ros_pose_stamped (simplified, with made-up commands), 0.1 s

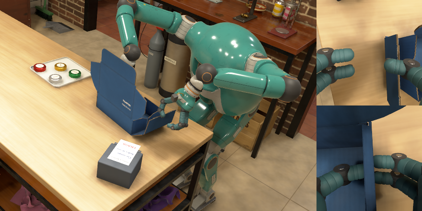R 646 -123 829, 55 1 -84, 4 -100 1, 4, tips 0 -10 128, 12 11 129, -12 11 129. L 624 232 930, 41 -23 -88, -6 -97 23, 36, tips 0 27 129, 12 -26 130, -12 -26 130. Base. Camera 1459 979 1716, -61 -58 -54, -75 64 15
right_pose: {position: {x: 0.6461, y: -0.1230, z: 0.8290}, orientation: {x: -0.958, y: -0.018, z: -0.286, w: 0.002}}
right_gripper: {position: 0.0039}
right_thumb: {thumb_x: 0.0000, thumb_y: -0.0100, thumb_z: 0.1278}
right_index: {index_x: 0.0115, index_y: 0.0110, index_z: 0.1286}
right_middle: {middle_x: -0.0115, middle_y: 0.0111, middle_z: 0.1288}
left_pose: {position: {x: 0.6239, y: 0.2319, z: 0.9298}, orientation: {x: 0.970, y: -0.004, z: 0.211, w: 0.117}}
left_gripper: {position: 0.0357}
left_thumb: {thumb_x: 0.0000, thumb_y: 0.0269, thumb_z: 0.1291}
left_index: {index_x: 0.0115, index_y: -0.0260, index_z: 0.1304}
left_middle: {middle_x: -0.0115, middle_y: -0.0258, middle_z: 0.1302}
base: {forward: 0.0000, left: 0.0000, turn_left: 0.000}

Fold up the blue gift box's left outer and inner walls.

right_pose: {position: {x: 0.6460, y: -0.1226, z: 0.8277}, orientation: {x: -0.958, y: -0.018, z: -0.285, w: 0.003}}
right_gripper: {position: 0.0000}
right_thumb: {thumb_x: 0.0000, thumb_y: 0.0040, thumb_z: 0.1158}
right_index: {index_x: 0.0115, index_y: -0.0004, index_z: 0.1234}
right_middle: {middle_x: -0.0115, middle_y: 0.0001, middle_z: 0.1248}
left_pose: {position: {x: 0.6302, y: 0.2354, z: 0.9202}, orientation: {x: 0.959, y: -0.014, z: 0.239, w: 0.149}}
left_gripper: {position: 0.0355}
left_index: {index_x: 0.0115, index_y: -0.0256, index_z: 0.1303}
left_middle: {middle_x: -0.0115, middle_y: -0.0259, middle_z: 0.1302}
base: {forward: 0.0000, left: 0.0001, turn_left: 0.000}
